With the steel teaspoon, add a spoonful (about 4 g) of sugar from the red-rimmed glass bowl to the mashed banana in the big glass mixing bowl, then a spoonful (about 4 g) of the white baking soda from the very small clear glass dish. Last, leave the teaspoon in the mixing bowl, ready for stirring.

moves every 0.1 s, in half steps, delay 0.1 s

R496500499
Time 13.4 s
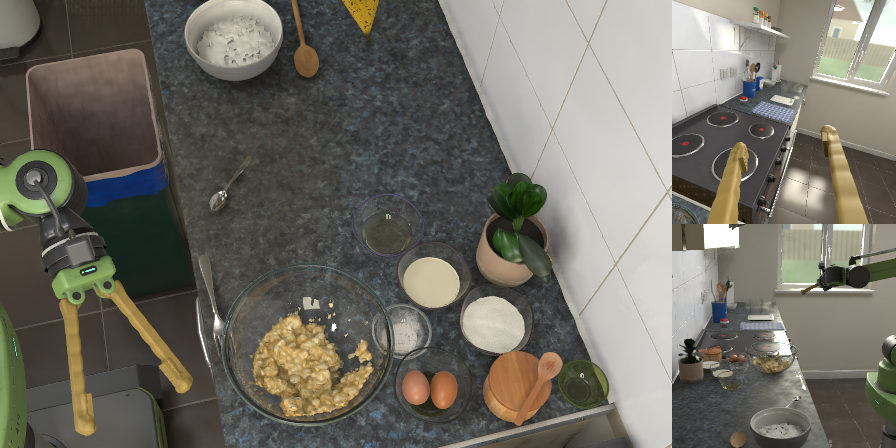C561 R450714308542531415421466449096e281668340

R499504526509504494500
R502516570525510487500
R506524599534514485500
R506528606536516485500
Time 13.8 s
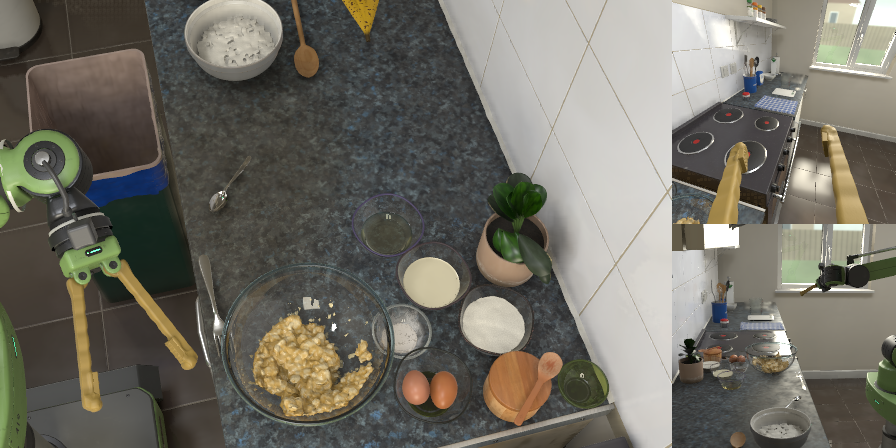C561 R450717317540538417417477449096e284667336

R505532603536518485500
R507536602535518487500
R505540601533516489500
R504542599531518488500
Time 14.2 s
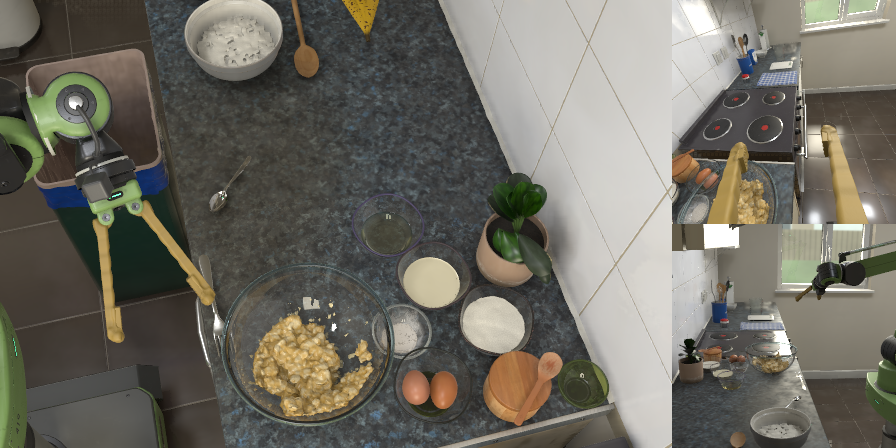C561 R452724340535554423409499457096e297662332

R504546599531520490500
R506550597530520494500
R505552595529520496500
R503554595529520496490
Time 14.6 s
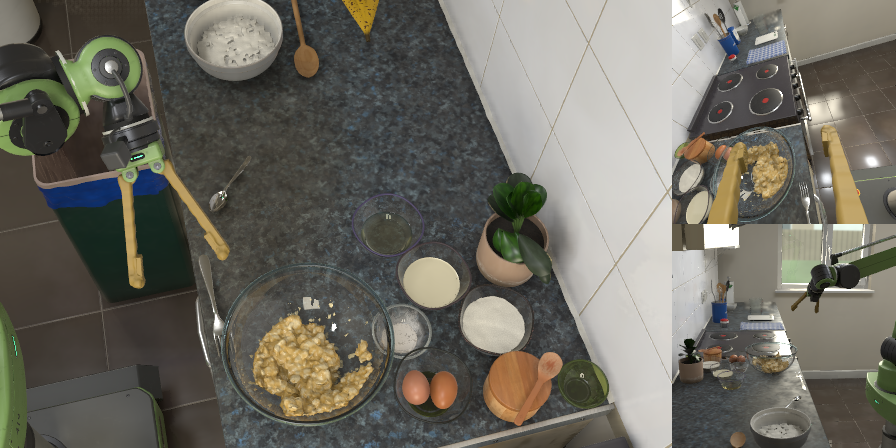C561 R454735361529566431405513472096e311658334

R503558595527520498500
R503558595522522501472
R505560595522522503500
R505562593522522503460
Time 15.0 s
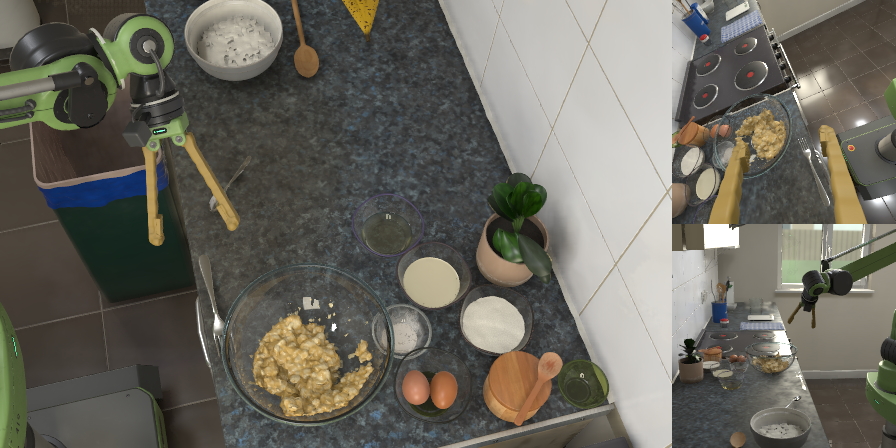C561 R455747381520577439402518490087e325655342

R503562591522522503467
R503562593520522502460
R504562589518520504466
R503562584517520506473
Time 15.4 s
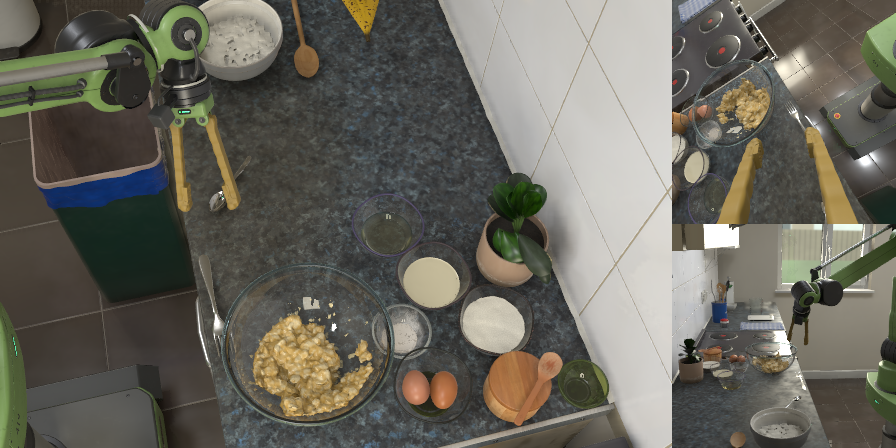C561 R456761401511585448402517508052e341655353

R503560580515520505500
R502556576513518505500
R501554574511518504500
R502554570509516506500
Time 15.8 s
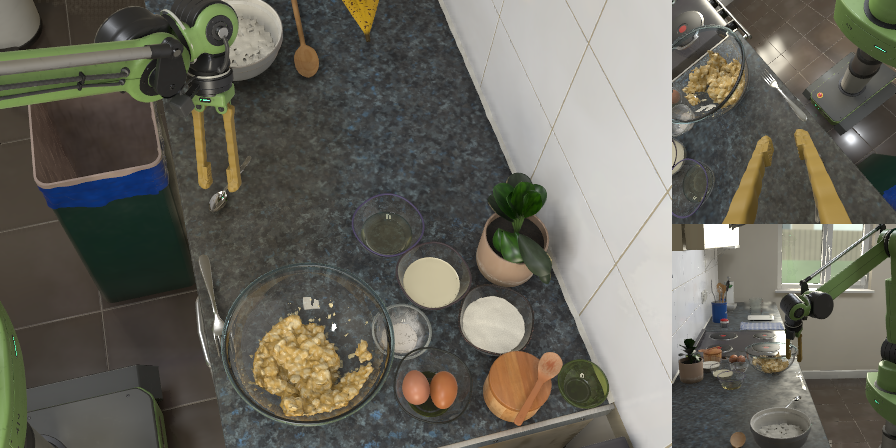C561 R458773417502589454403513522030e354657364

R502554570509516506500
R502552568509516506500
R501550564507516508500
R501550562505514507500
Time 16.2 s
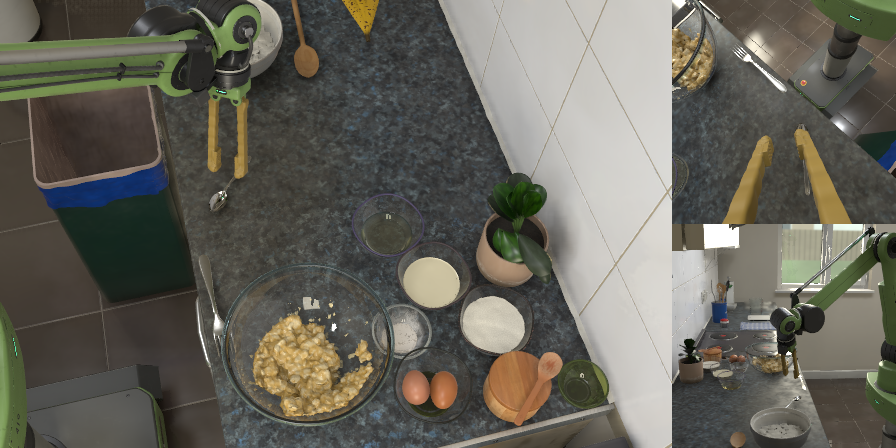C561 R458787434492591460407507535030e366661376

R502550560505514507500
R500548557504514509500
R502536541503510507500
hold
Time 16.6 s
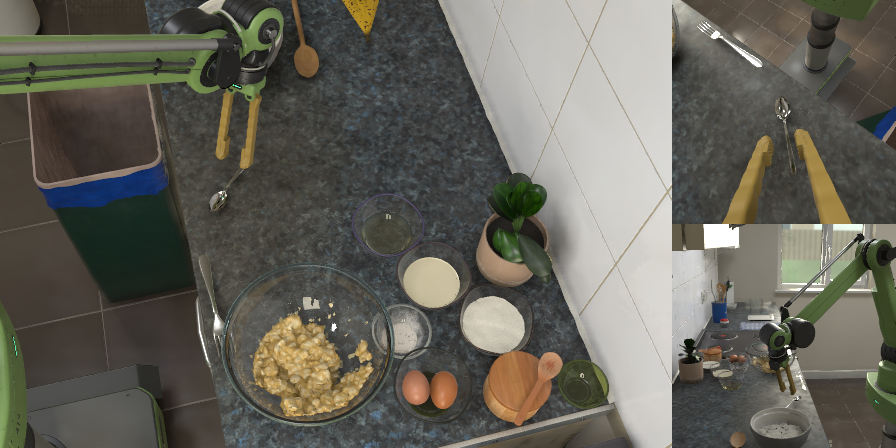C561 R459798446482591463411501545030e378668387

R496498501
hold
hold
hold
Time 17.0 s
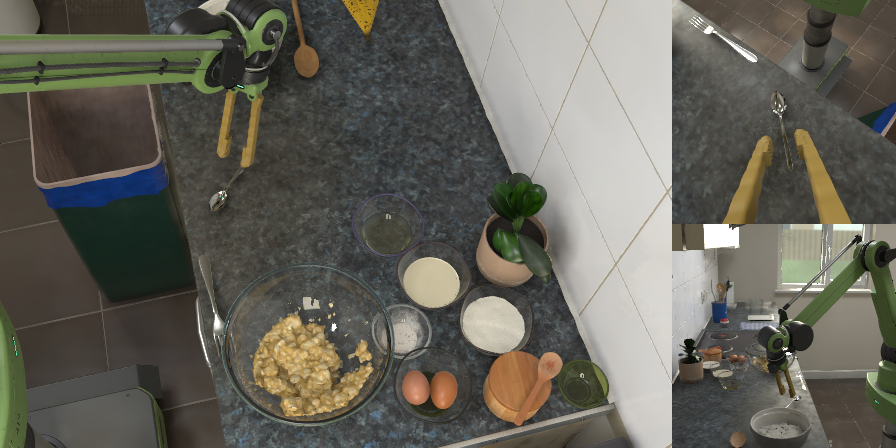C561 R459799447482591464411500546030e379669389

hold
R496496499
R496494499
hold
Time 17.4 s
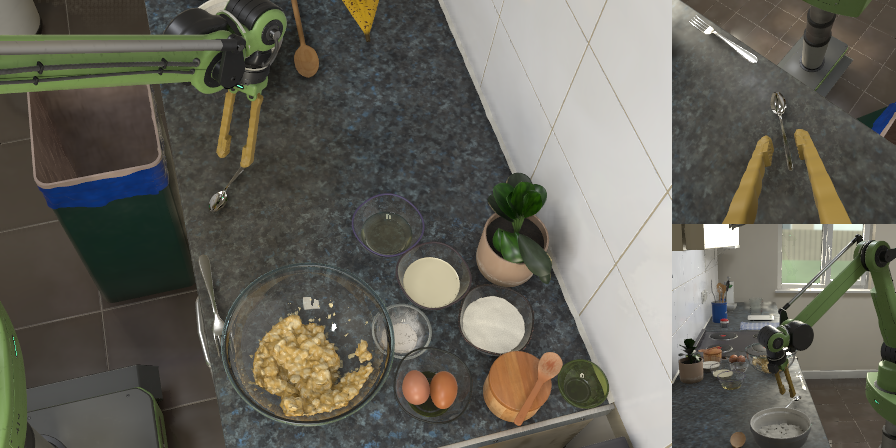C561 R459799447482591464411500546030e379669389

hold
R496502497500500500493
R493524484
R489546473500502500489
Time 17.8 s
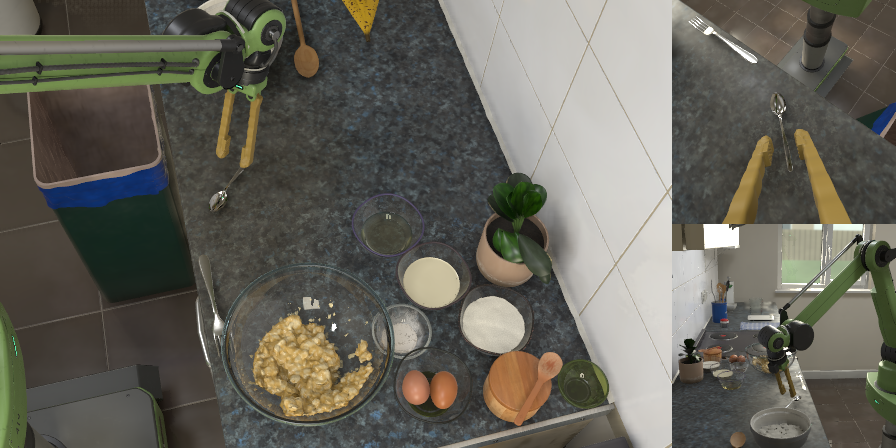C561 R459800447482591464411500546029e379669389

R487548473
R488538481
R491528486
R494520491
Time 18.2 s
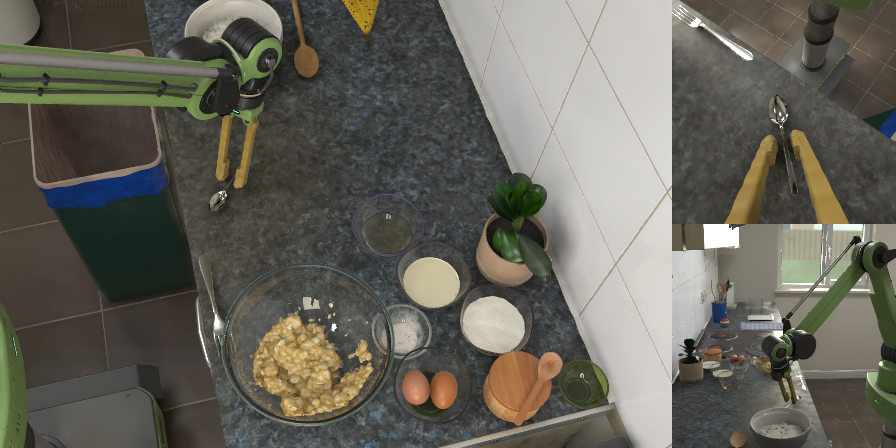C561 R457810442481591464411500546019e381670389

hold
hold
R496502497500500500491
R496502497500500500491
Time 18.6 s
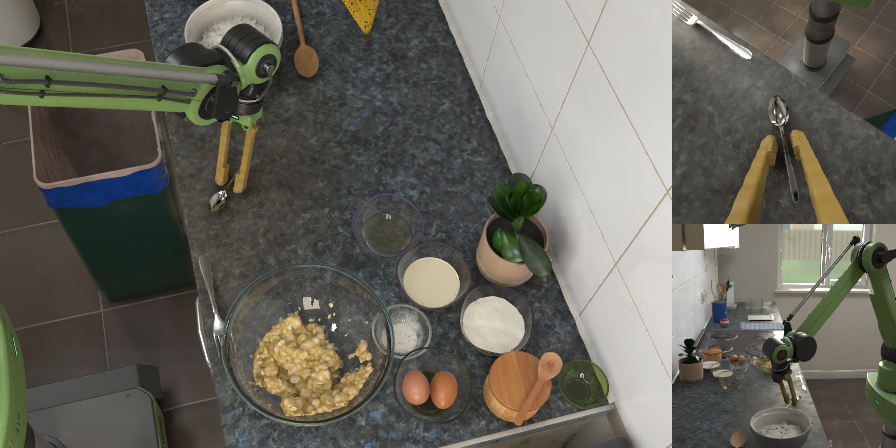C561 R456811441481591464411500546019e382670390

R496502497500500500491
hold
R496502499500500502486
hold
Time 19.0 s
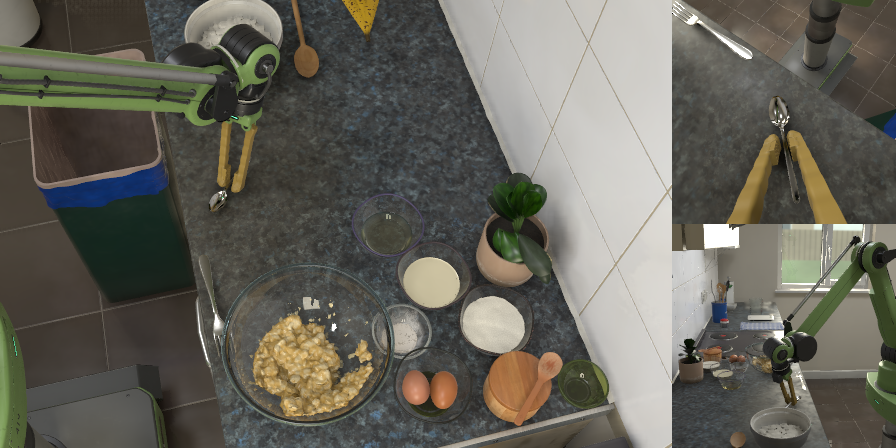C561 R457811441482592464411501546009e382670390

R496502501
hold
hold
hold
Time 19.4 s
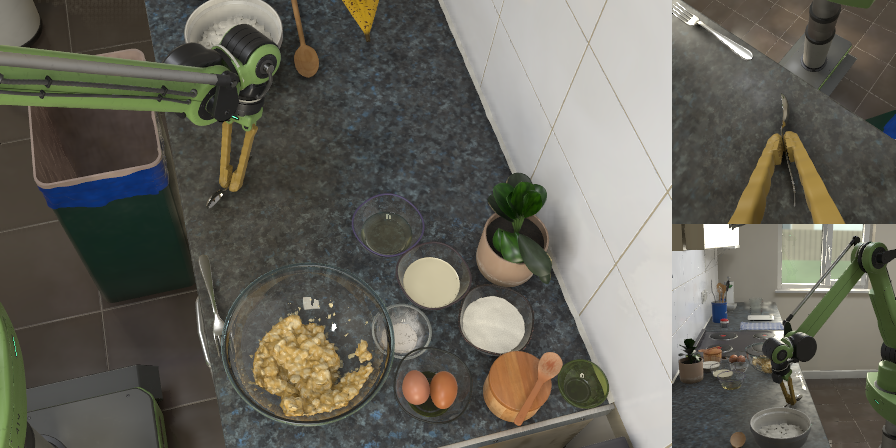C561 R457811441481591464411500546001e382671390

hold
hold
R498490500498488491500
R500478498498476481500
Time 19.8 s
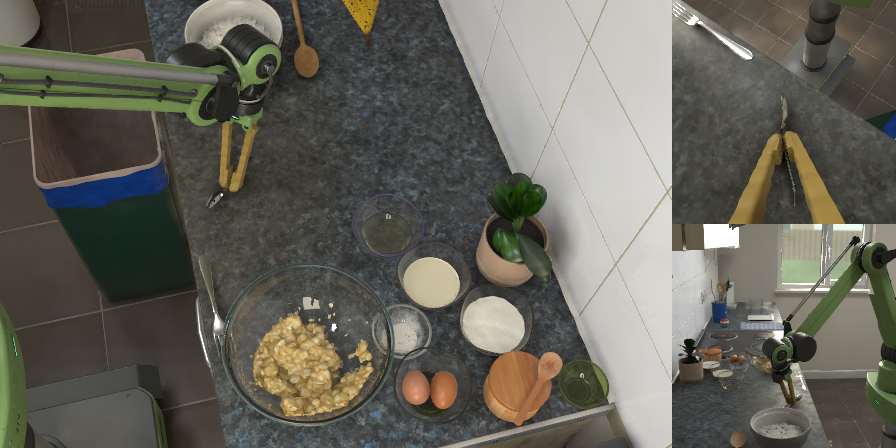C561 R457811441482591463411501545001e382671390

R500476498497472477500
R502484498499474477500
R502492500499474477500
R500492498499474477500
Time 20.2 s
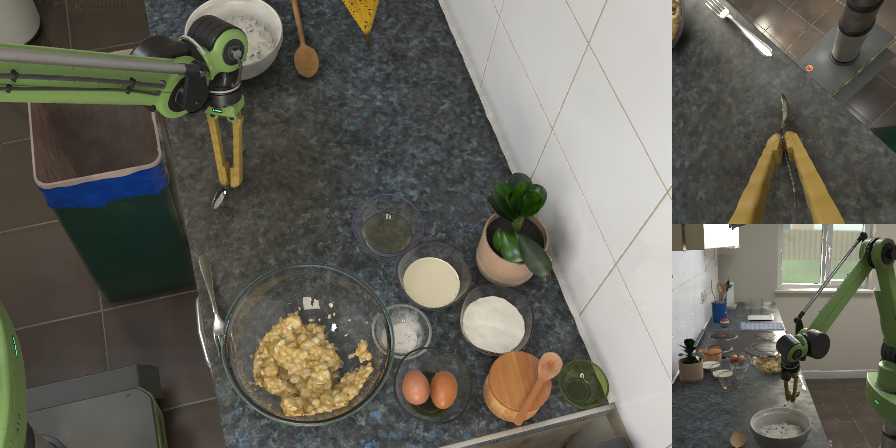C561 R457808440502592461405514529001e374667387

R500492500501474476500
R502494498503474476500
R500494498503474476500
R500494500503474476500
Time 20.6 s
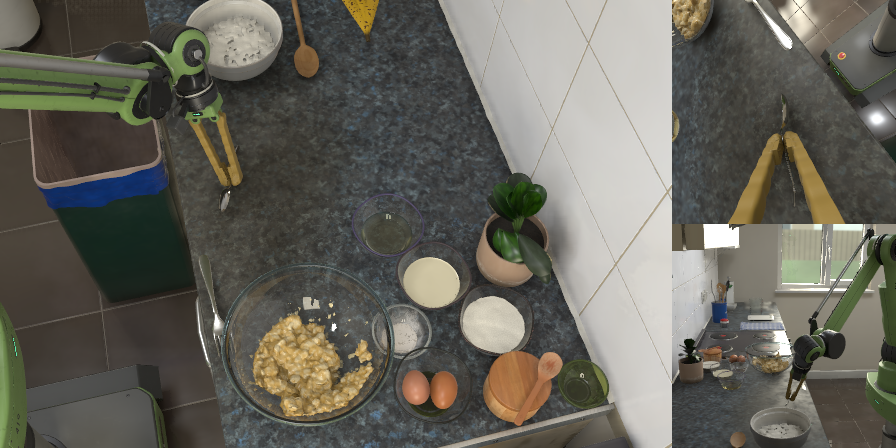C561 R458807440528589464406533508001e366663383

R500494500505474478500
R500496498506474479500
R502498498508476479500
R500498500508476479500
